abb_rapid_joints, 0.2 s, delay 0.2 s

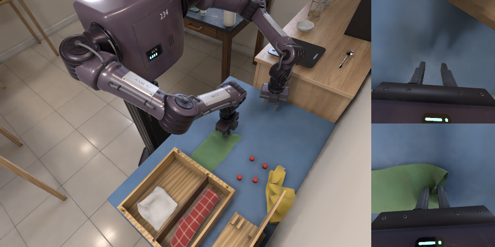R joints 68 -10 -115 72 -63 -14 -7, 344 104 13, 0 0 -100, 0 100 0, 18. L joints 39 56 -57 90 -78 -26 44, 437 316 64, 0 0 -100, 94 35 0, 35. Torso joints 818. Base. Camera 648 -397 901, -45 39 -80, 75 65 -10
T_ROB_R: MoveAbsJ [68.5,-10.0,-115.0,71.8,-63.5,-14.0,-6.9], vmax, fine, tool0;
T_ROB_R: g_MoveTo 18.4;
T_ROB_L: MoveAbsJ [39.2,55.7,-56.8,90.2,-77.9,-26.0,43.8], vmax, fine, tool0;
T_ROB_L: g_MoveTo 34.9;
Set_torso [818.4];
Set_base [0.0,0.0,0.0];

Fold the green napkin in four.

T_ROB_R: MoveAbsJ [68.1,-9.4,-115.5,71.8,-62.7,-14.2,-7.5], vmax, fine, tool0;
T_ROB_R: g_MoveTo 32.9;
T_ROB_L: MoveAbsJ [39.3,55.6,-56.8,90.1,-78.0,-26.0,43.9], vmax, fine, tool0;
Set_base [0.0,-0.2,0.0];
